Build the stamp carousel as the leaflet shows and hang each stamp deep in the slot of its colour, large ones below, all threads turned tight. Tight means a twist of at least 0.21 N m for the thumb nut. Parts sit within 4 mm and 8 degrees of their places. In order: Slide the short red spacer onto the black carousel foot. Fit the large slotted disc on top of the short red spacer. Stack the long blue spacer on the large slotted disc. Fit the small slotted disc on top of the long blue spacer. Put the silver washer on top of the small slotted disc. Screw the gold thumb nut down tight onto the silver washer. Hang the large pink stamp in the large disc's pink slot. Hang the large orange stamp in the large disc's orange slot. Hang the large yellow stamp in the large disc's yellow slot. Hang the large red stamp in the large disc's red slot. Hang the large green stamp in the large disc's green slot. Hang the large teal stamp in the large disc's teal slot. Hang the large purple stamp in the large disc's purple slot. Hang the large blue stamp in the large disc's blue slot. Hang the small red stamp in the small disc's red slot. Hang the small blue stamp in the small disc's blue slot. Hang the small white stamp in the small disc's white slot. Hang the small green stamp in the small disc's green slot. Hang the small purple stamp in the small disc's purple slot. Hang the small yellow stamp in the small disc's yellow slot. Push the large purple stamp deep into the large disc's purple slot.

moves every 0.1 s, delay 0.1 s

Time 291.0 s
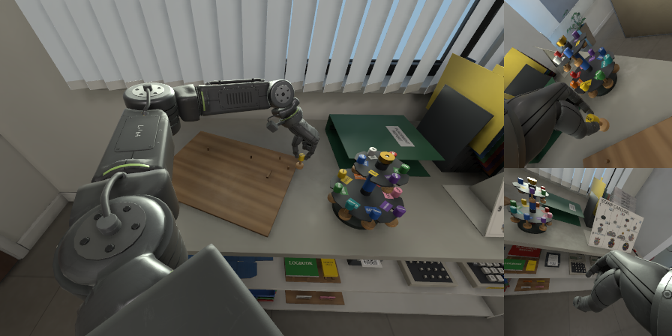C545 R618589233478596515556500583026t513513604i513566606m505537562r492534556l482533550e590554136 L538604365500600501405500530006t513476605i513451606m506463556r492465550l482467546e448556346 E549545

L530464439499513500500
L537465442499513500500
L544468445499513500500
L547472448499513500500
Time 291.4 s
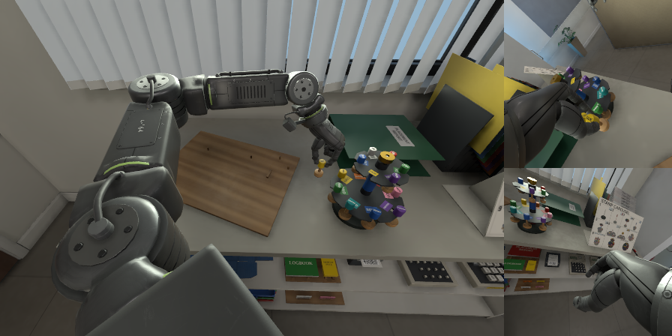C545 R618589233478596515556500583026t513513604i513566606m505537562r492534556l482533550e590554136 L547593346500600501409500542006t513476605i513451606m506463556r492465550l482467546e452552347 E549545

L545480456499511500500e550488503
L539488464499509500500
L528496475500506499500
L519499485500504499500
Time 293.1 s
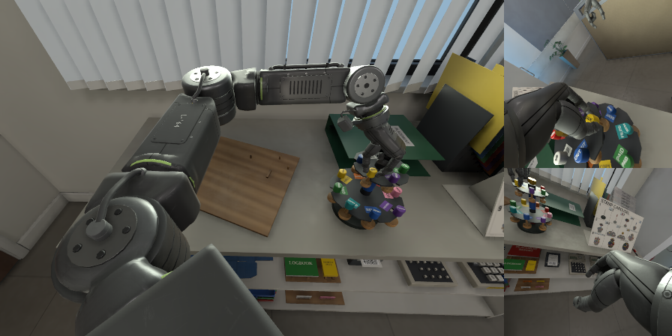C545 R618589233478596515556500583026t513513604i513566606m505537562r492534556l482533550e590554136 L570588334500600499416500555006t513476605i513451606m506463556r492465550l482467546e478549347 E549545

hold
hold
hold
hold
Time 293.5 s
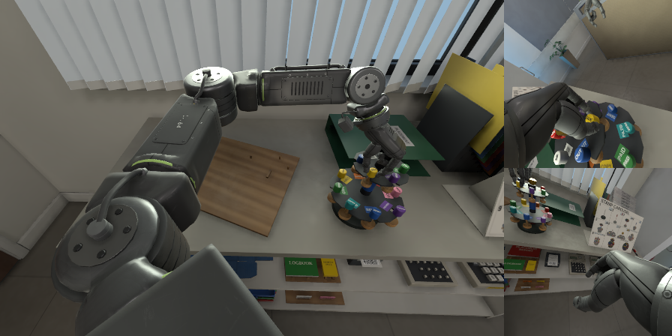C545 R618589233478596515556500583026t513513604i513566606m505537562r492534556l482533550e590554136 L571589334500600499416500555006t513476605i513451606m506463556r492465550l482467546e479550347 E549545

hold
hold
L498500500
hold
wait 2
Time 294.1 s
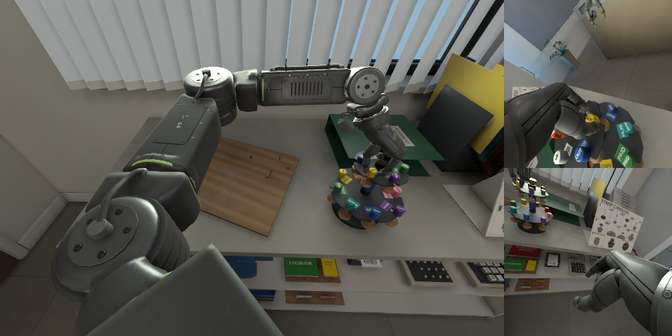C545 R618589233478596515556500583026t513513604i513566606m505537562r492534556l482533550e590554136 L570589334500600499416500555006t513476605i513451606m506463556r492465550l482467546e478550348 E549545

hold
hold
hold
L499498500t501495499i501505498
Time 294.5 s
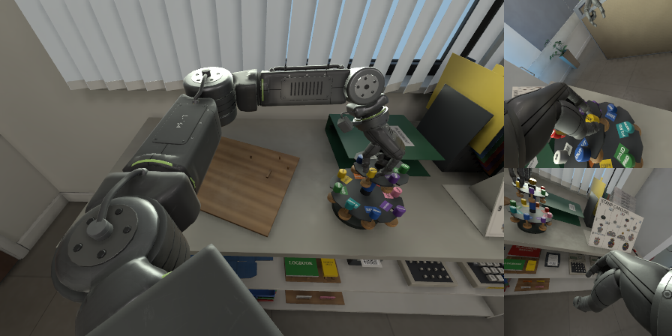C545 R618589233478596515556500583026t513513604i513566606m505537562r492534556l482533550e590554136 L570589334500600499416500555006t513476605i513451606m506463556r492465550l482467546e478550348 E549545

Lt500498500i500502500
Lt500501500i500499500
L499498499t500501500i500499500
L499497499t500502500i500498500
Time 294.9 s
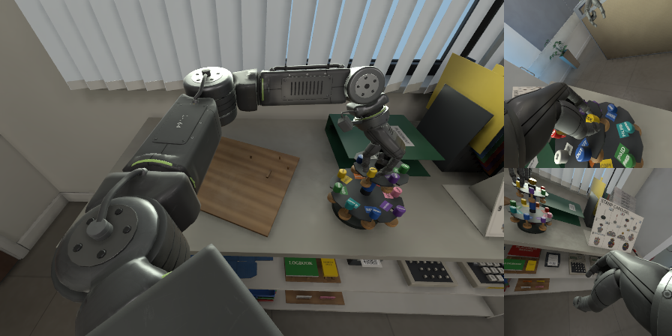C545 R618589233478596515556500583026t513513604i513566606m505537562r492534556l482533550e590554136 L570589335500600499416500555008t513477605i513449606m506463556r492465550l482467546e478550348 E549545

L499495499500499500500t500502500i500498500
L498486500500496500500t500506499i499493499m500500501r500500501l500500501
L496476502500492500500t500510500i499487499m500501503r500500502
L488467512500488500500t500507500
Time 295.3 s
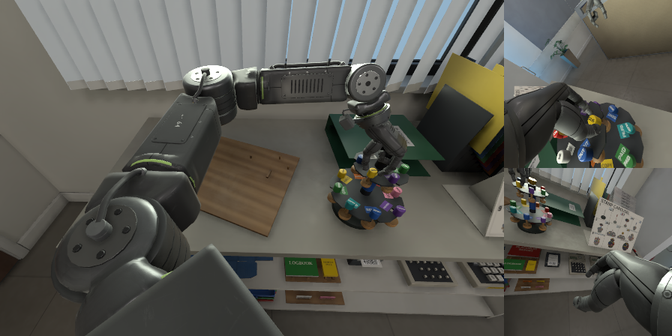C545 R618589233478596515556500583026t513513604i513566606m505537562r492534556l482533550e590554136 L570586334500600499415500553014t513481605i513445606m506463557r492465550l482467546e478549347 E549545

L478464523500487500500t500503500i500493500m500501503l500500501e476483500
L467472536500486500500t500499500m500499503r499500502l500500501
L458484545500486500500l500500501
L454494550500486500500i500501500m500499502l500500501
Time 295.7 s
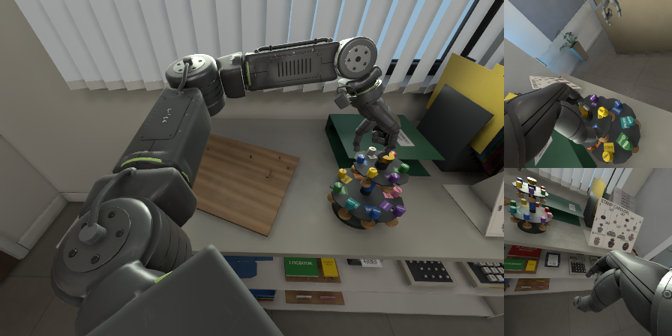C545 R618589233478596515556500583026t513513604i513566606m505537562r492534556l482533550e590554136 L564577342500600499409500541023t513486605i513436606m506464561r492466553l482467547e472544348 E549545

L452500552500486500500r500500502l500500501
L452502552501486500500l500500501
L452503551501486500500l500500501e464504496
L458504545501487501500l500500501
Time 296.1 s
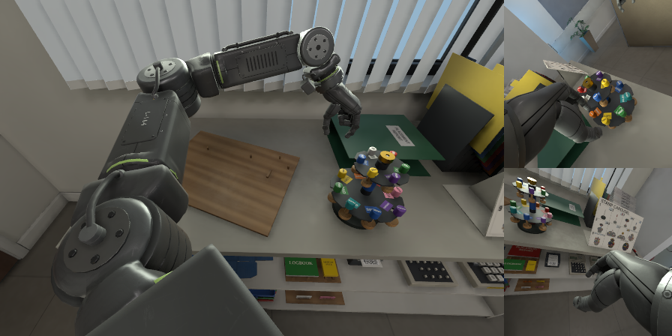C545 R618589233478596515556500583026t513513604i513566606m505537562r492534556l482533550e590554136 L550576358501600499404501527022t513485605i513437606m506463562r492466555l482467548e459546347 E549545

L465504537500490501500r500501501
L475505526500493501500
L484505516500495500500
L491504508
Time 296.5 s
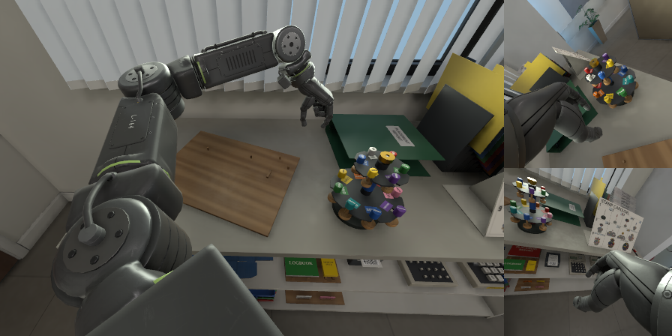C545 R618589233478596515556500583026t513513604i513566606m505537562r492534556l482533550e590554136 L540578369500600499401500516022t513485605i513437606m506463562r492466556l482467549e451547346 E549545

hold
L498500501
hold
hold
hold
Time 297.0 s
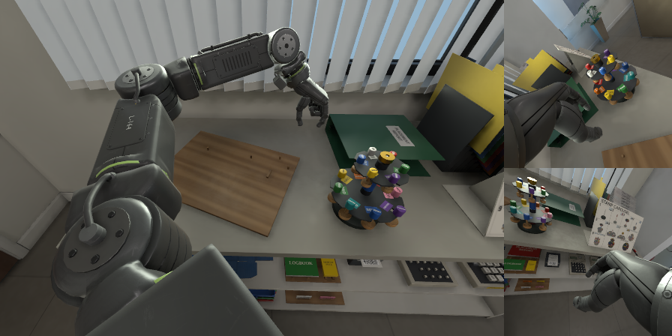C545 R618589233478596515556500583026t513513604i513566606m505537562r492534556l482533550e590554136 L538579371500600499401500514022t513485605i513437606m506463562r492467556l482467549e449548346 E549545

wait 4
R494500520
R489502540
R484506558 L500500499
R483509565
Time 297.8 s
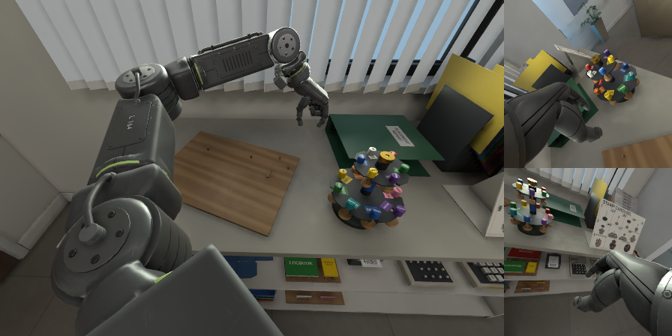C545 R617590240478596515556500583026t513513604i513566606m505537562r492534556l482533550e593554140 L538579371500600499401500514022t513485605i513437606m506463562r492467556l482467549e450548346 E549545

R482512567
R481513567
R481514567
R481514567
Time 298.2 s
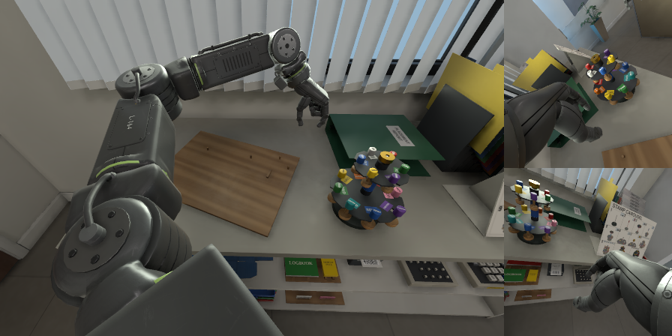C545 R611593260478597514556501583026t513513604i513566606m505537562r492534556l482533550e605557156 L538579370500600499401500514022t513485605i513437606m506463562r492467556l482467549e449548346 E549545

R481514568
R481514568500500499500
R481514568
R481514567
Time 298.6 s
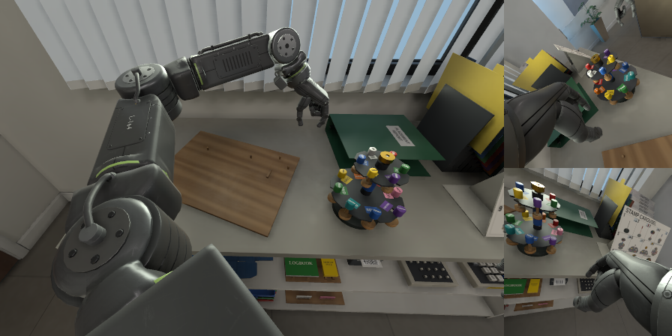C545 R606598281478597514556501583026t513513604i513566606m505537562r492534556l482533550e612561177 L538579370500600499401500514022t513485605i513437606m506463562r492467556l482467549e449548345 E549545

R481515567
R481515567
R481515567e489509568
R482515565e485507566
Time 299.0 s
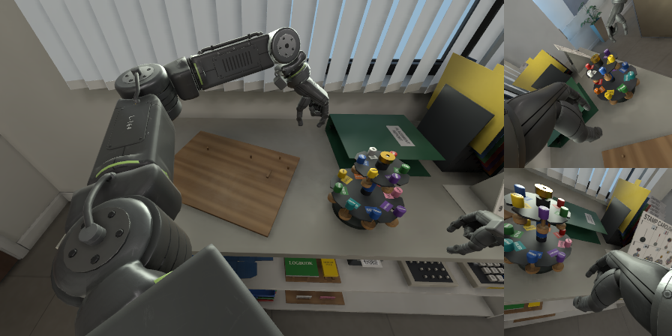C545 R600602302478597513556501583026t513513604i513566606m505537562r492534556l482533550e613565199 L538579370500600499401500514022t513485605i513437606m506463562r492467556l482467549e449548345 E549545

R484514557e483507558
R487513547e484505545
R491510532e487505532
R495508520
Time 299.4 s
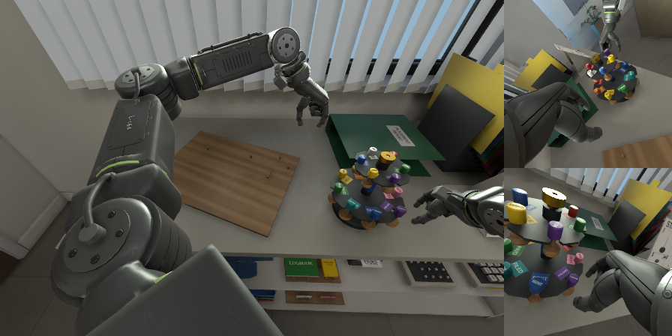C545 R596607319478597513556501583026t513513604i513566606m505537562r492534556l482533550e608567218 L538579370500600499401500514022t513485605i513437606m506463562r492467556l482467549e449548345 E549545

R498505510501500500500
hold
hold
hold
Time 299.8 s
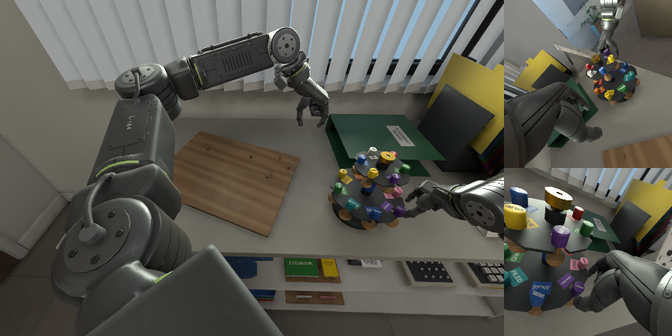C545 R595609323478597514555501583026t513513604i513566606m505537562r492534556l482533550e606568223 L538579370500600499401500514022t513485605i513437606m506463562r492467556l482467549e449548345 E549545

hold
R499505499t500503500i500497500
R499511500t500505500i500494500
R498514501t500505500
R499513501t500504500i500494500
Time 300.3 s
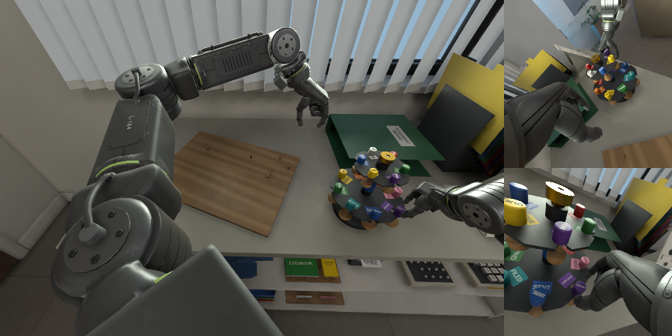C545 R594611324478597514556501583021t513516604i513562606m505537562r492534556l482533550e606569223 L538579370500600499401500514022t513485605i513437606m506463562r492467556l482467549e449548345 E549545

R499510501t500504500i500494500
Rt500504500i500494500
R499503499t500504500i500494500
Rt500504500i500494500
